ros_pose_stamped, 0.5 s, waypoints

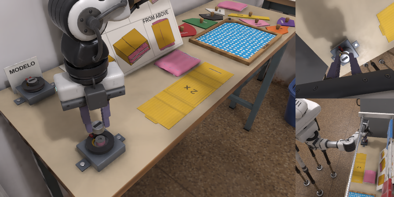R 533 426 80, 2 -1 -100, -1 -100 1, 24. Camera 188 485 430, 69 -34 -64, -43 -90 2
pose: {position: {x: 0.5334, y: 0.4257, z: 0.0802}, orientation: {x: 1.000, y: -0.005, z: 0.008, w: 0.004}}
gripper: {position: 0.0245}

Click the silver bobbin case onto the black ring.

pose: {position: {x: 0.5238, y: 0.4256, z: 0.0693}, orientation: {x: 1.000, y: -0.029, z: 0.007, w: 0.005}}
gripper: {position: 0.0002}
